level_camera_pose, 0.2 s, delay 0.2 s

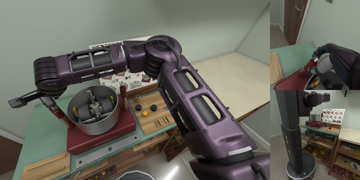R -303 317 218, -14 98 -15, -80 -2 60, 33, tips 13 17 105, 20 61 105, 5 63 106, -9 36 47, -19 35 43. Base. Head -8 46. Camera 1394, 0 72 69, 100 0 0
R424579305486598485420498560033t500500500i500500500m500500500r500500500l500500500 B500500500 E500500

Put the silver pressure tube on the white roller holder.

R429567311486598486420497559040t500497500i500504500m500502499r500499507l500498506
